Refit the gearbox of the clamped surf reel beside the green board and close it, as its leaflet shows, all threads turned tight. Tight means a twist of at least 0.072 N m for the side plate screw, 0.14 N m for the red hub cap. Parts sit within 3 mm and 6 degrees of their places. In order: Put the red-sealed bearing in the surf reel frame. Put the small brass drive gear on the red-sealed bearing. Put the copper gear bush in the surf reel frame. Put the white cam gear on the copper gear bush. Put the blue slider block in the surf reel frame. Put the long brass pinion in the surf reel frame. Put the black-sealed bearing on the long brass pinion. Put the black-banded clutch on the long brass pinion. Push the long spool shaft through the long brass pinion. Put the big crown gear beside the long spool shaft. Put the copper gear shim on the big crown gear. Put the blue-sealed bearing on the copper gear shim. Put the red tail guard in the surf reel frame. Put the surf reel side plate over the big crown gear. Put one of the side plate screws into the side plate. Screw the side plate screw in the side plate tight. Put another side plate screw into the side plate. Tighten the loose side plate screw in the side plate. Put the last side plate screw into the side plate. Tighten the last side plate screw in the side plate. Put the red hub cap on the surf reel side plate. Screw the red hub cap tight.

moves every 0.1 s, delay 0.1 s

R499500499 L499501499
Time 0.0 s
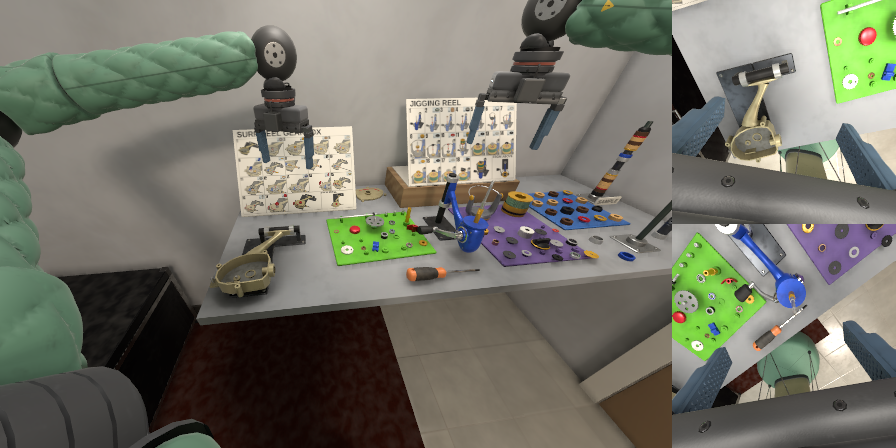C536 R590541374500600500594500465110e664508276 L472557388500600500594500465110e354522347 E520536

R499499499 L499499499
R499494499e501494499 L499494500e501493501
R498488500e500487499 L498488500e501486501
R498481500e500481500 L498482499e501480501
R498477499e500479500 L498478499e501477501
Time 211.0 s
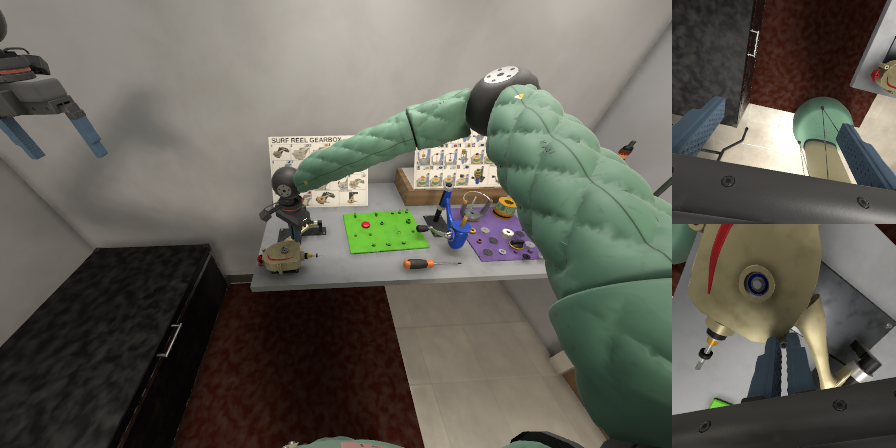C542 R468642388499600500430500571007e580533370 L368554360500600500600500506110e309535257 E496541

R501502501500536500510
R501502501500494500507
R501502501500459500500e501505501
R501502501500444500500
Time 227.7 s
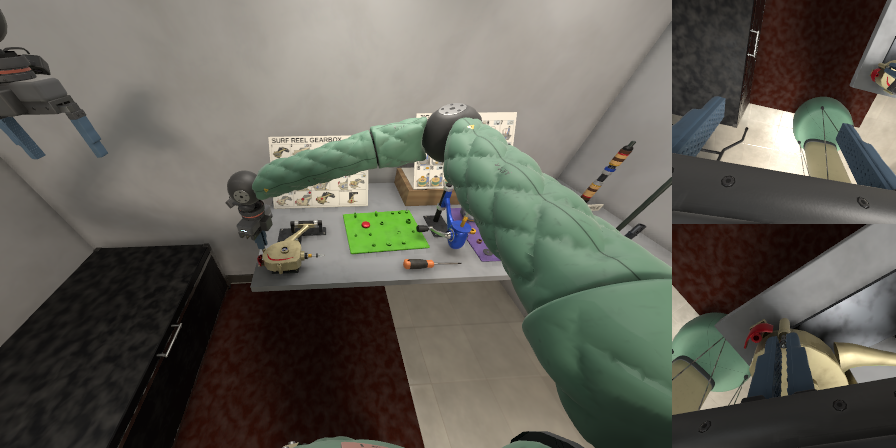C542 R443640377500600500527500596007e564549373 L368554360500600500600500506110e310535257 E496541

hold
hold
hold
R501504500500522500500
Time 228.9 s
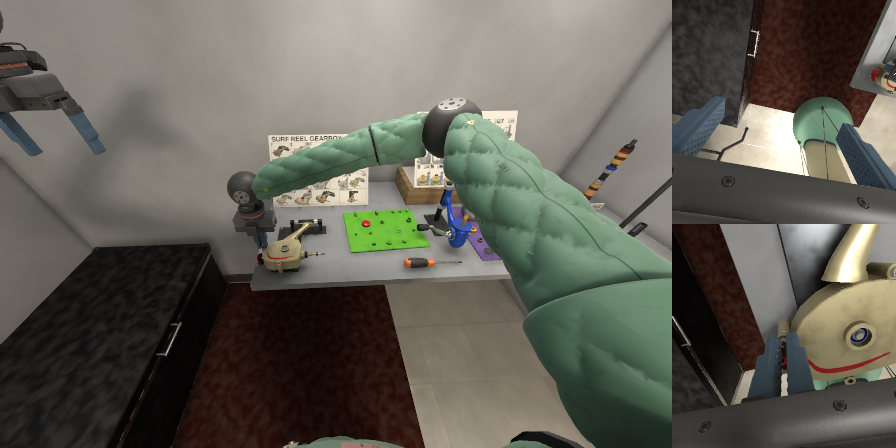C542 R443640377500600500599500490007e563547373 L368553360500600500600500506110e310535257 E496541

R501503501500556500500e495494500
R501503501500556500500
R501503501500557500500
R501503501500557500500e495493499
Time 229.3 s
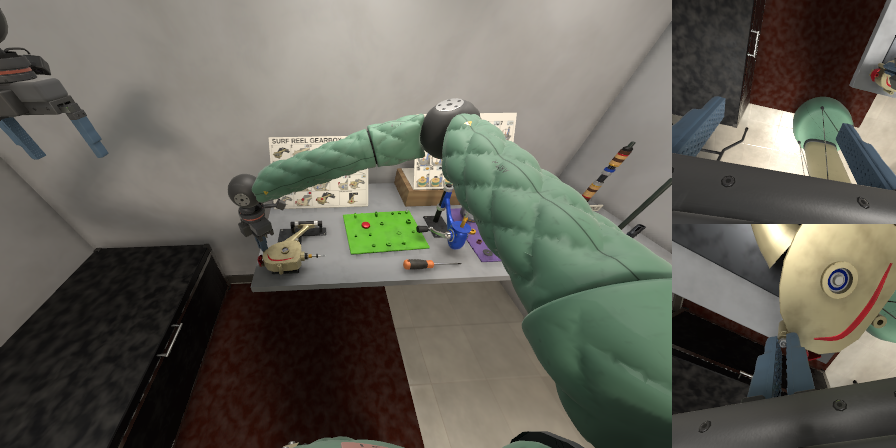C542 R443641377500600500562500421007e562547373 L369555360500600500600500506110e310535257 E496541

R501503501500558500500
R501503501500559500500
R501503501500559500500
R501503501500559500500e495490499
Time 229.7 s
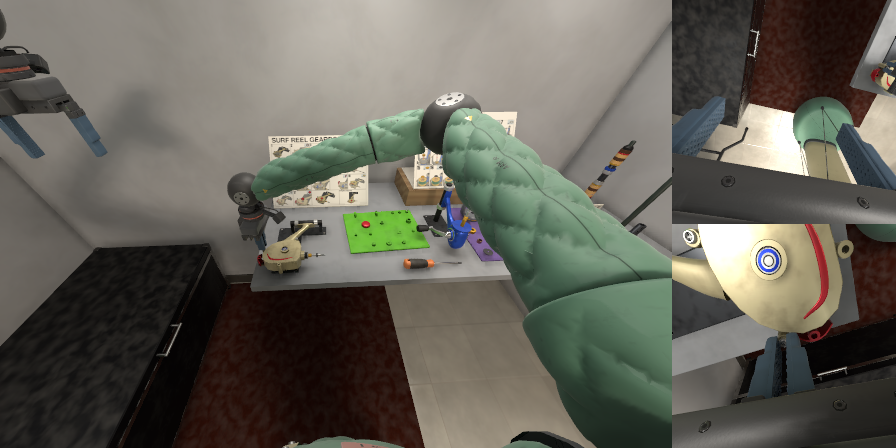C542 R443641378500600500484500401007e561544373 L369554360500600500600500506110e310535257 E496541

R501503501500559500500
R502503501500560500500
R502502501500559500500
R502502501500559500500e495491499
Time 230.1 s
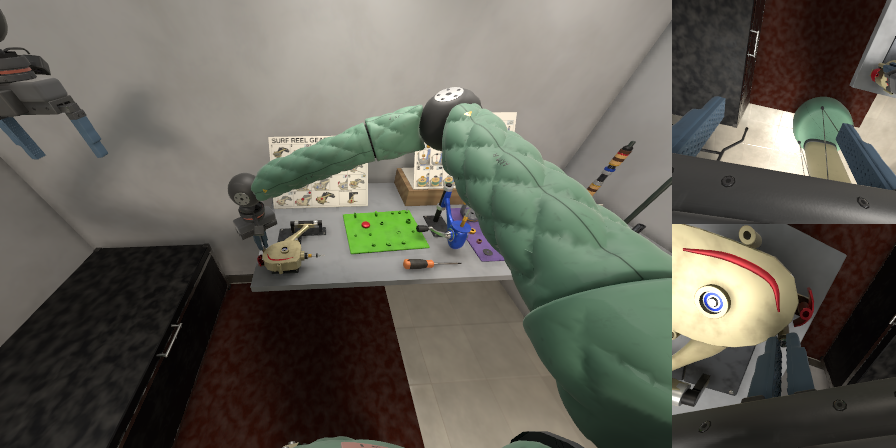C542 R443641378500600500416500446007e560542373 L369554360500600500600500506110e310535257 E496541

R502502501500559500500
R502502501500559500500e494488498
R502502501500559500500
R502502501500558500500
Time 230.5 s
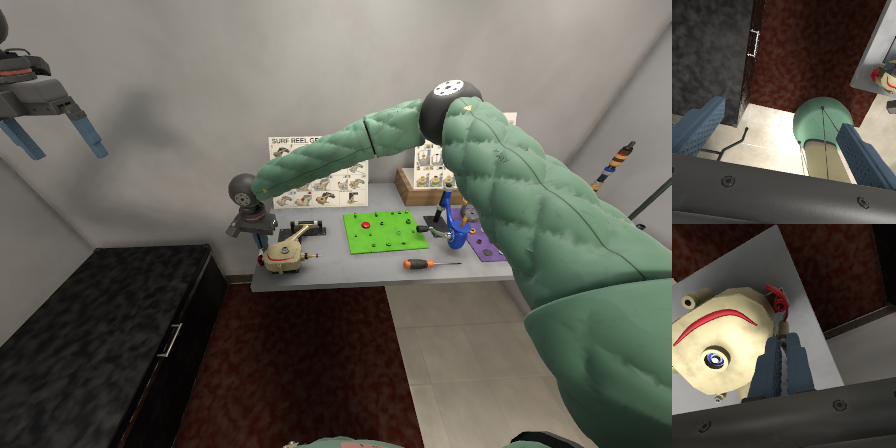C542 R443641378500600500404500528007e559539372 L369554360500600500600500506110e310535257 E496541

R502502500500559500500e494488498
R502502500500560500500
R501502500500549500510
R501502500500509500507
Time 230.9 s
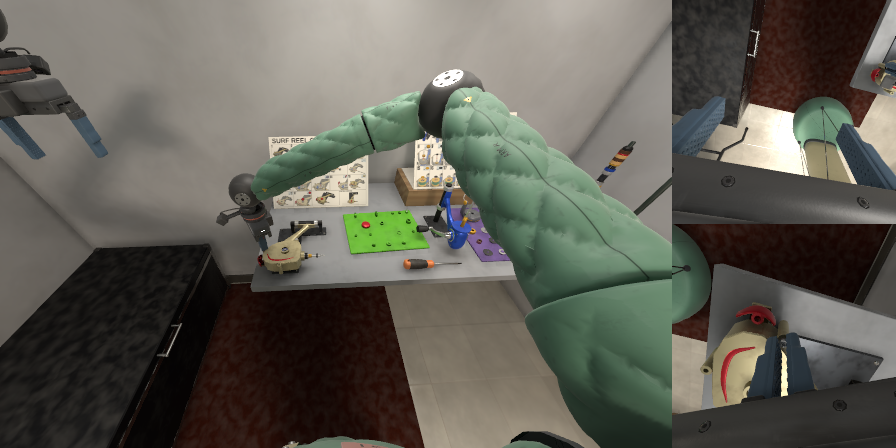C542 R443641378500600500456500590007e558535372 L369554360500600500600500506110e310535257 E496541

R500502500500468500500e498502500
R500502501499447500500
R500501501500444500500
R501501501500444500500
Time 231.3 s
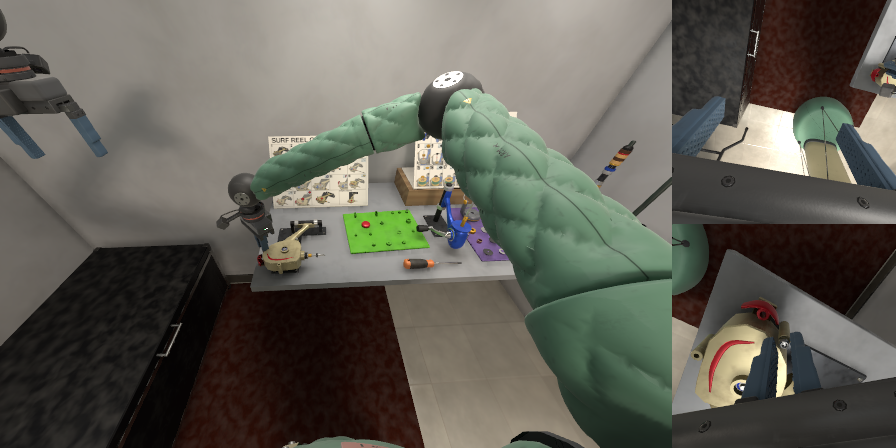C542 R443641378500600500423500564014e558535372 L369554360500600500600500506110e310535257 E496541

R501501500500442500500
R501501501500442500500e501505501
R501502501500444500500
R500502501500444500500
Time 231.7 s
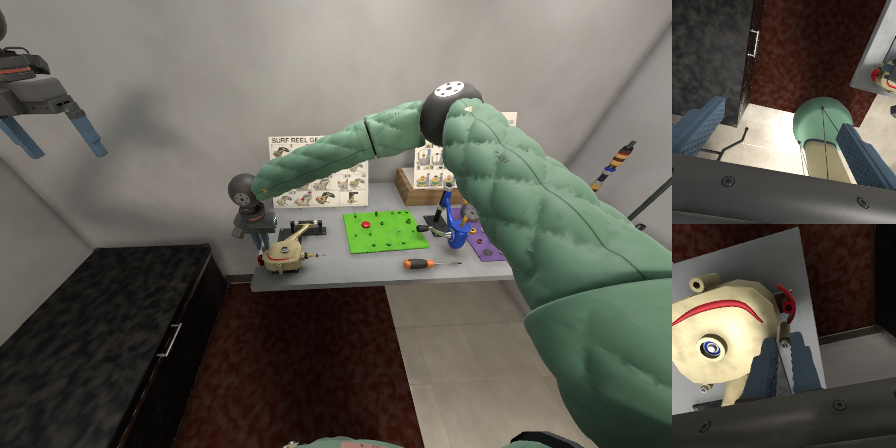C542 R443641377500600500401500487014e560540372 L369554360500600500600500506110e310535257 E496541

R501502501500443500500
R501501502500443500500e501503500
R501501501500443500500
R500502501499442500500
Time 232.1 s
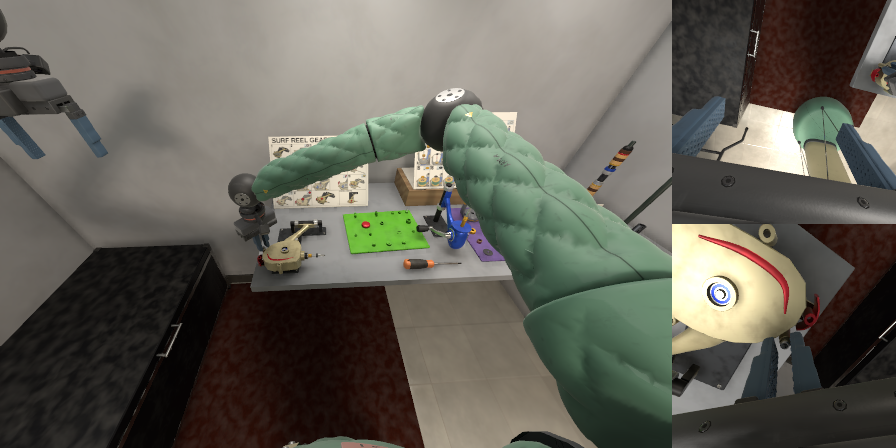C542 R443641378500600500440500420014e561542373 L369554360500600500600500506110e310535257 E496541

R500501501499442500500
R501502501500443500500e500504501
R501502500500443500500
R501502501500444500500
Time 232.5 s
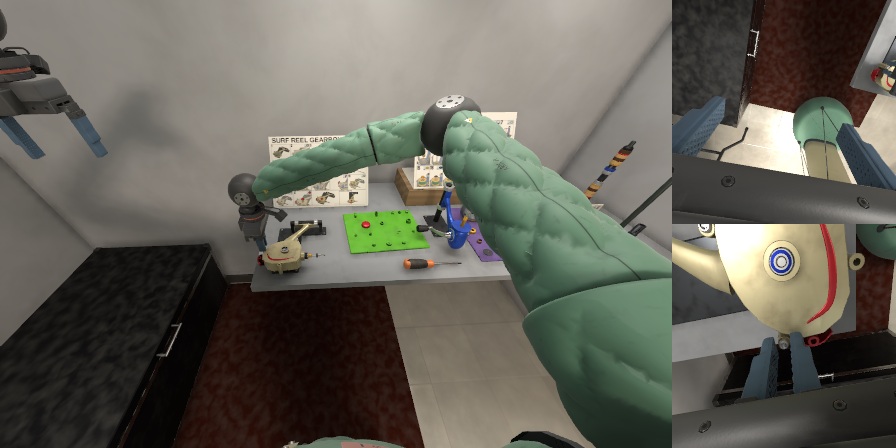C542 R443642377500600500518500402014e562546373 L369555360500600500600500506110e310536257 E496541

R501503501500443500500e500503500
R501501501500443500500
R501501501499443500500
R501501501499444500500e499501500
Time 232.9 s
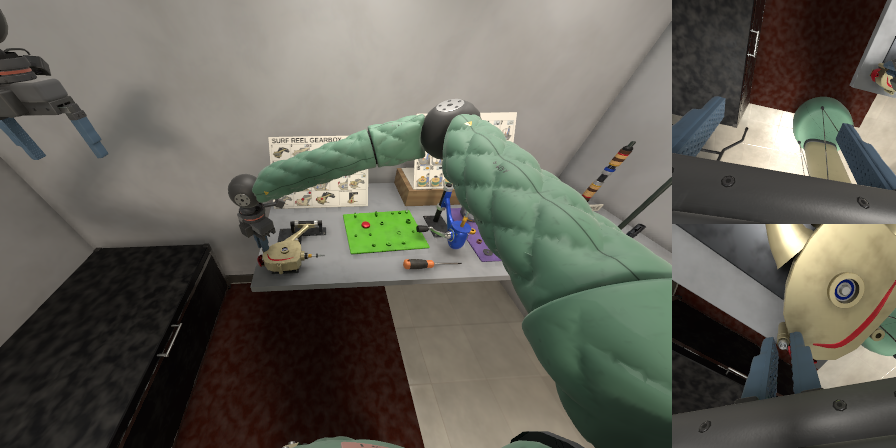C542 R443641377500600501584500445014e562547373 L368555360500600500600500506110e310535257 E496541

R501502501500444500500
R500501501500444500500
R501502501500443500500
R501502501500443500500
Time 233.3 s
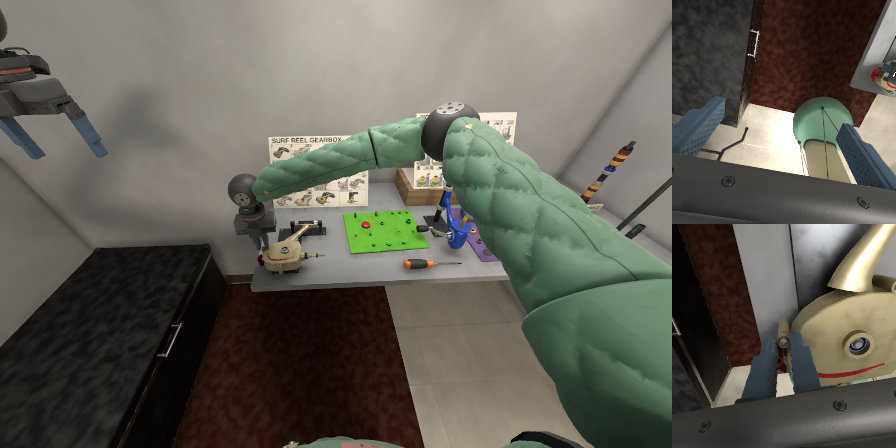C542 R443641377500600500597500523014e563549373 L369554360500600500600500506110e310535257 E496541

R501502501500443500500e499500500
R501501501500443500500
R501501501500443500500
R501501501500456500500
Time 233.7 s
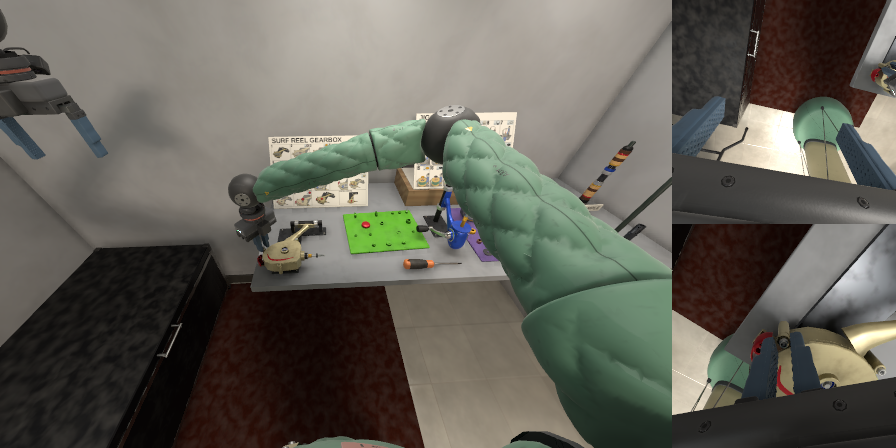C542 R443641377500600500550500587014e564550373 L368554360500600500600500506110e310535257 E496541

R500501501500478500500
hold
hold
hold
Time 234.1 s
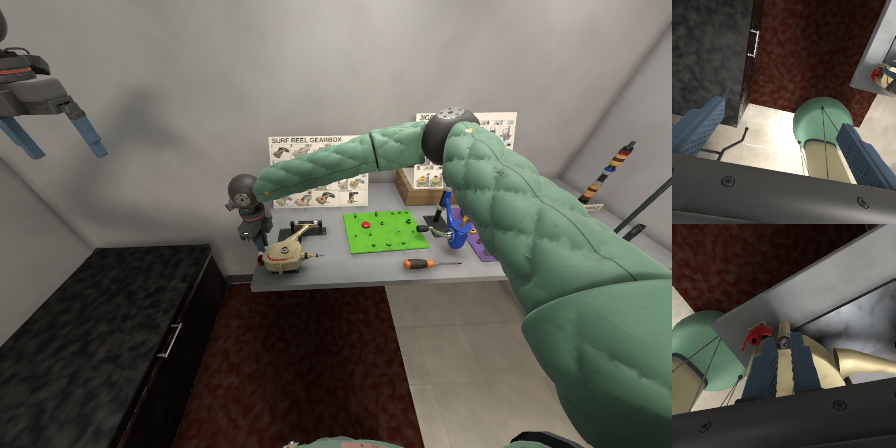C542 R443641377500600500523500597014e564551373 L368554360500600500600500506110e310535257 E496541

R501502502499522500486e497496500
R501502502499545500500
R501501501500555500500
R501501501500557500500e497494499
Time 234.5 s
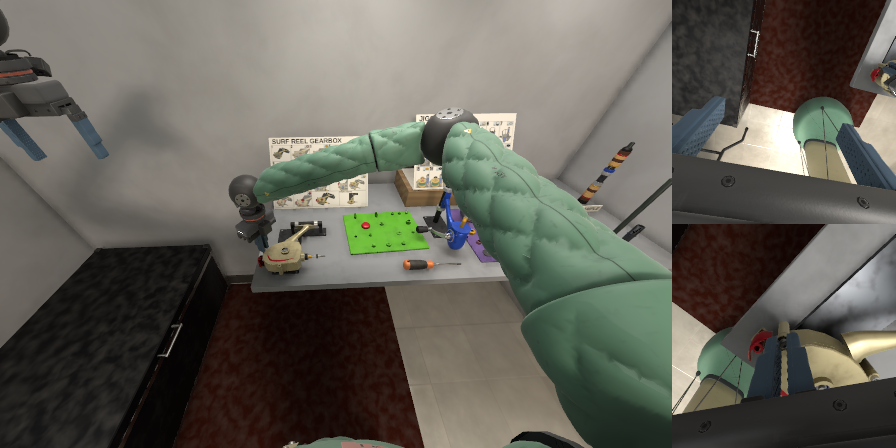C542 R443642378500600500558500581008e563551374 L369555360500600500600500506110e309535257 E496541

R501501501500558500500
R501502501500556500500
R501502501500556500500
R501502501500556500500
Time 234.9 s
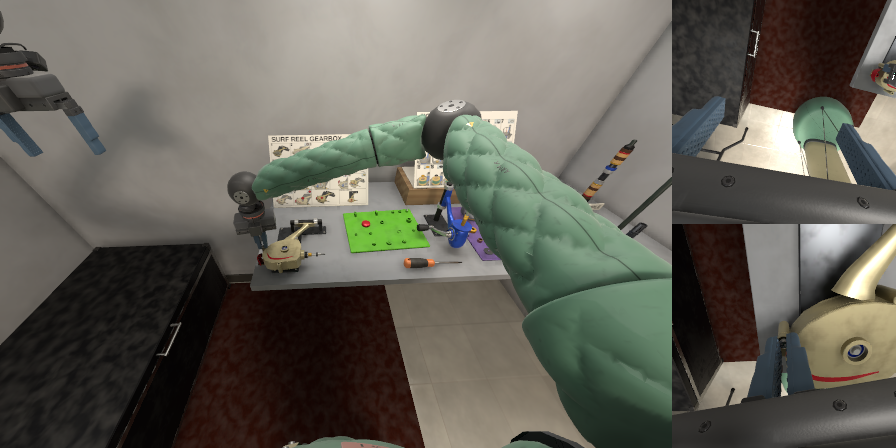C542 R443640377500600500599500513007e563548373 L368553360500600500600500506110e310535257 E496541

R501502501500557500500e496494500
R501502501500557500500
R501502501500557500500
R501502501500557500500e496492499
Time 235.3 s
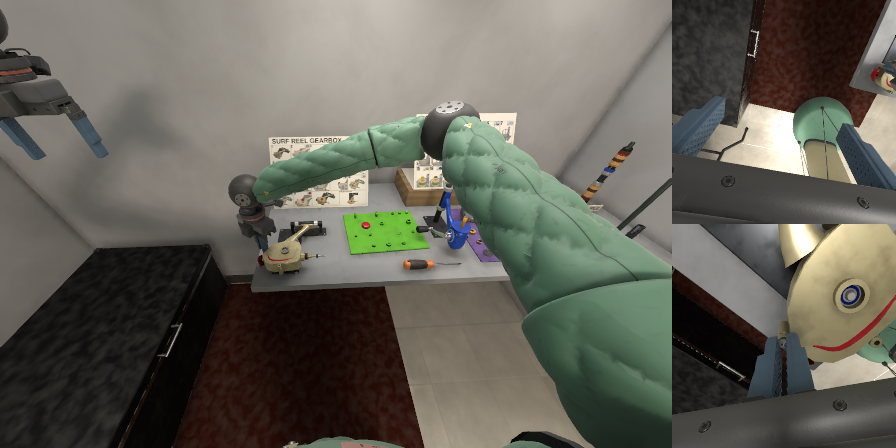C542 R443642378500600500577500437007e563548373 L369555360500600500600500506110e310535257 E496541

R502502501500556500500
R502502501500557500500
R502502501500556500500
R502502501500556499500e495491499
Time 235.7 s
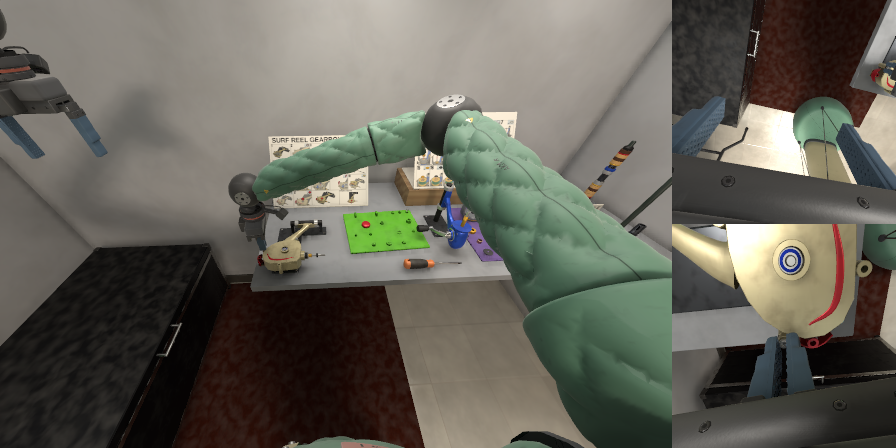C542 R443641378499600500508500400007e562545373 L369554360500600500600500506110e310535257 E496541

R502502501500556499500
R501502501500557500500
R501502501500556500500
R502502501500557500500e494490499
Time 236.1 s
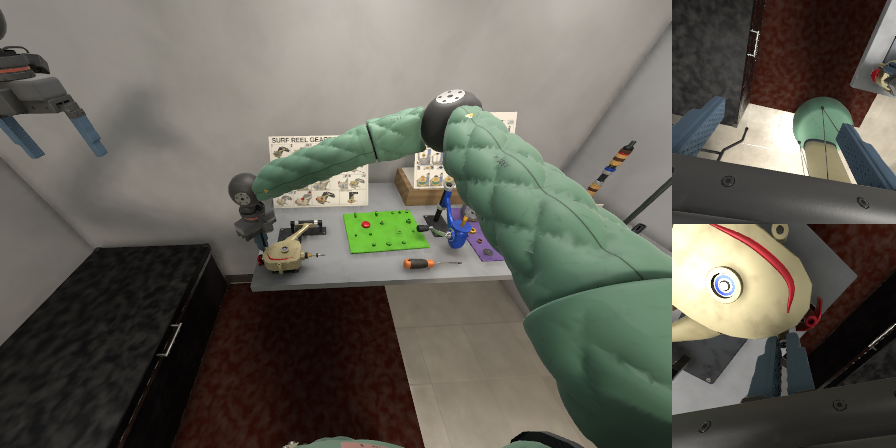C542 R443641378499600500433500425007e561543373 L369554360500600500600500506110e310535257 E496541

R502502501499557500500
R501502500499557500500
R501502500500557499500e493488498
R501502500500556499500
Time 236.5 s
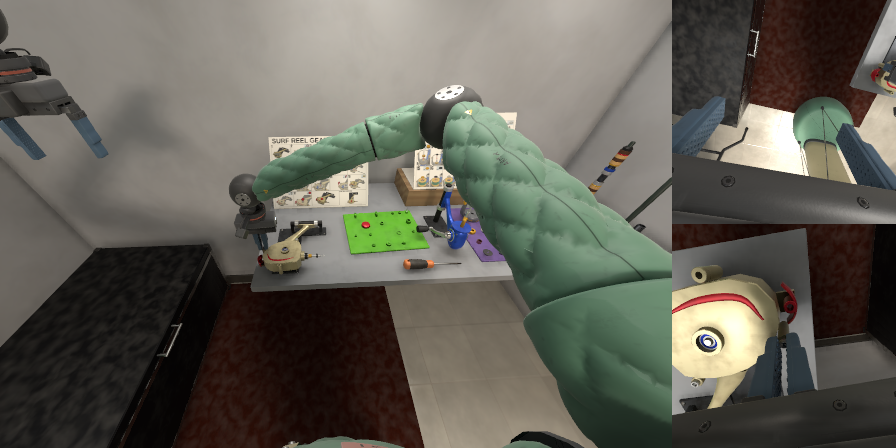C542 R443642378500600500400500498007e560541373 L369555360500600500600500506110e310535257 E496541

R501502500499556500500
R501502501499556500500
R501502501500556500500e493488498
R501502501500557500500
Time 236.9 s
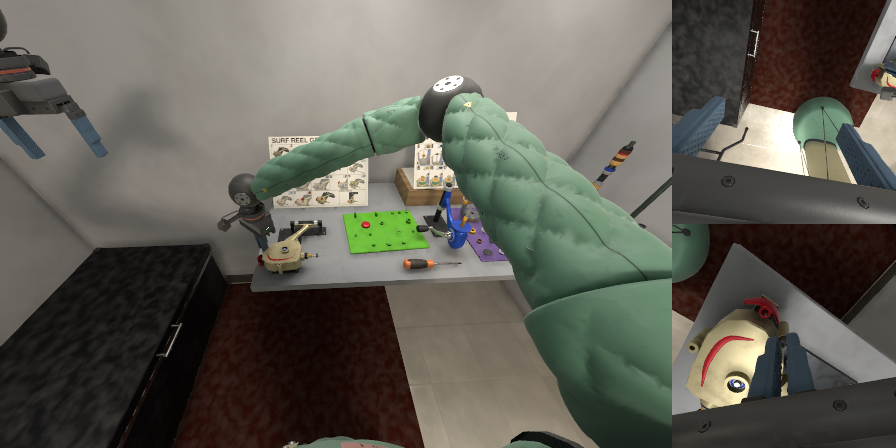C542 R443641378500600500429500570007e559537372 L369554360500600500600500506110e310535257 E496541

R501502501500536500510
R501502501500493500507
R501502501500459500500
R501503501500445500500e501507501
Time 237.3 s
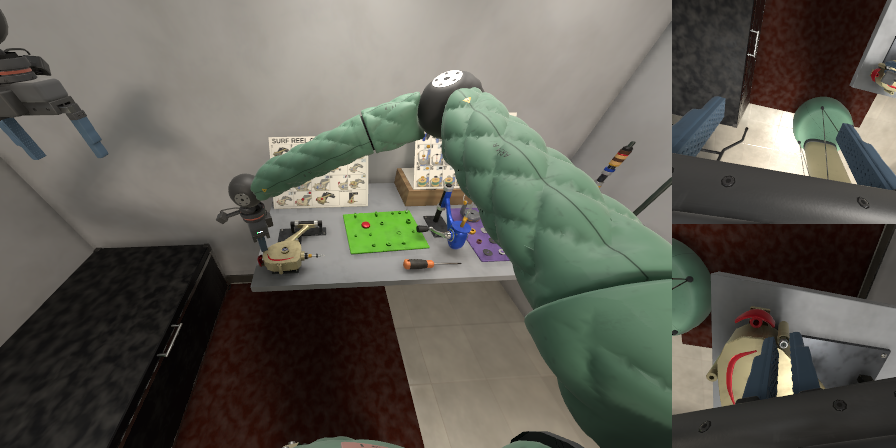C542 R443642378500600500449500586017e558535372 L369555360500600500600500506110e310535257 E496541

R501502501500442500500
R500501501500443500500
R500501501500443500500
R501501501500443500500e501506501
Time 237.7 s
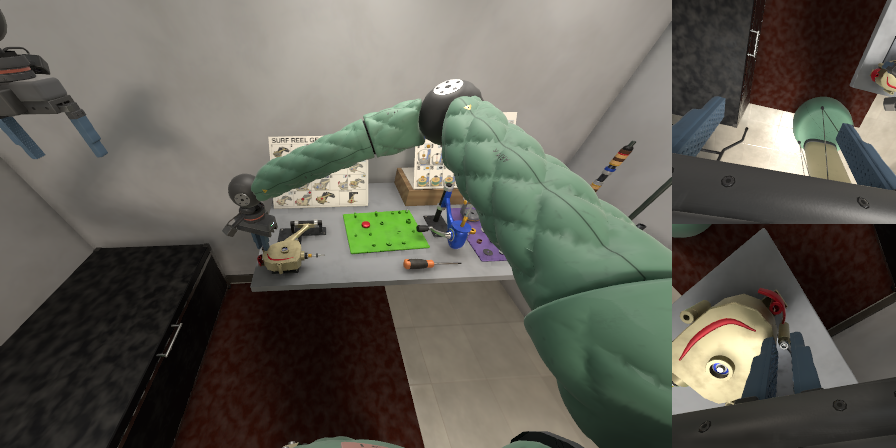C542 R443641378500600500402500521014e559539372 L369554360500600500600500506110e310535257 E496541

R501501501500444500500
R501501501500444500500
R501502501500444500500e501506501
R501502501500443500500
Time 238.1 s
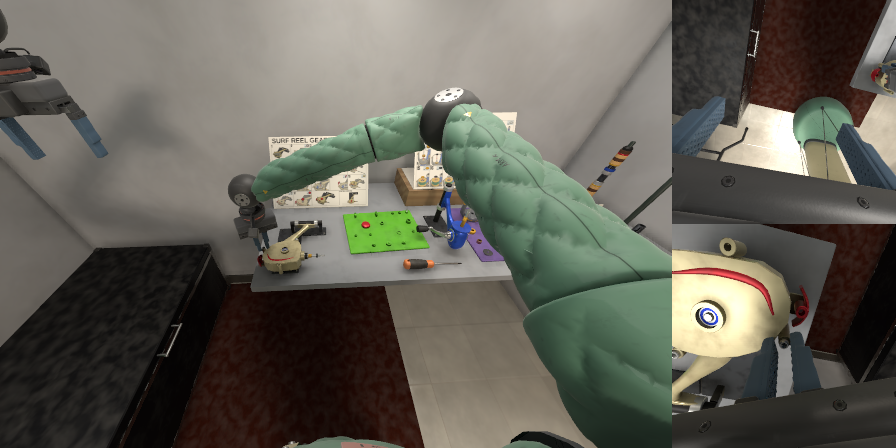C542 R443642378500600500417500444014e560542373 L369555360500600500600500506110e310535257 E496541

R501502501499443500500
R501502501499443500500e500503500
R500501501500444500500
R500501500500443500500
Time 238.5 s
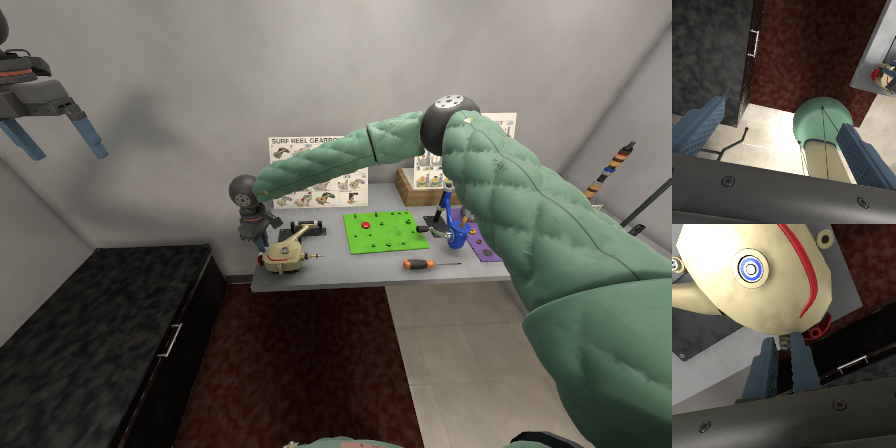C542 R443642378500600500484500401014e561545373 L368555360500600500600500506110e309535257 E496541

R501501500500443500500
R502502501500443501500e501501500
R501502501500444501500
R500501501500444500500
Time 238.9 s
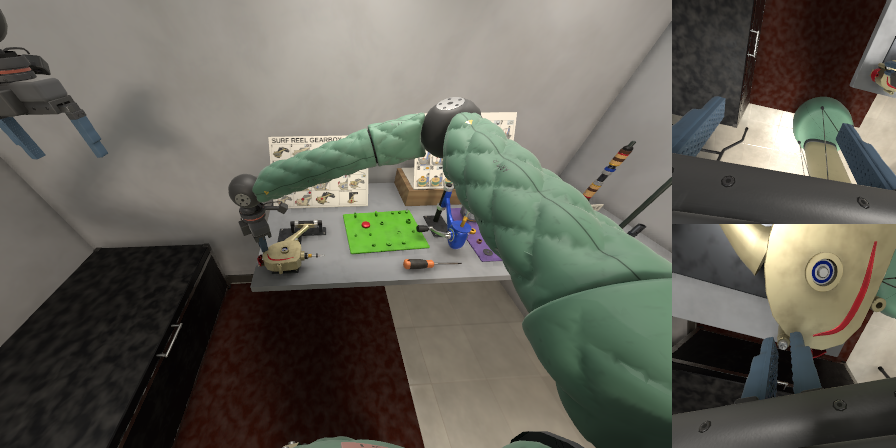C542 R443641377500600500560500420014e562546373 L369554360500600500600500506110e310535257 E496541

R500501501500443499500
R501502502500444500500
R501502501499443500500
R501502501499443500500e498500500
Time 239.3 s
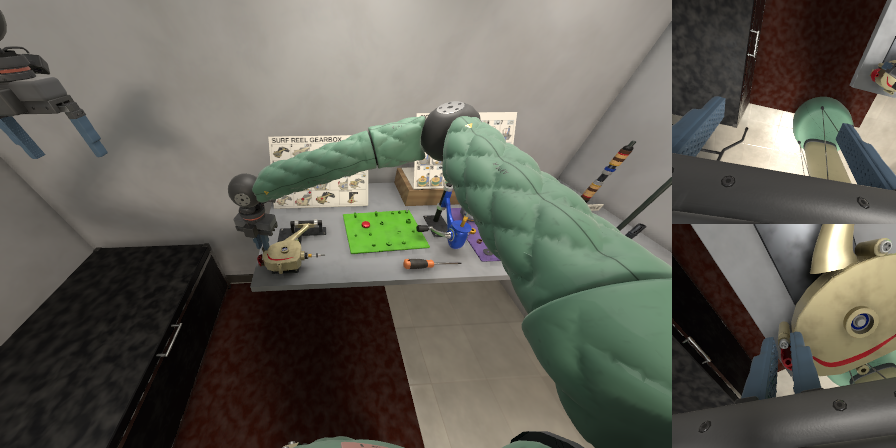C542 R443641378500600500599500488014e563548373 L369554360500600500600500506110e310535257 E496541

R501501501500443500500
R501501501500444500500
R501502501500443500500
R501502502500443500500
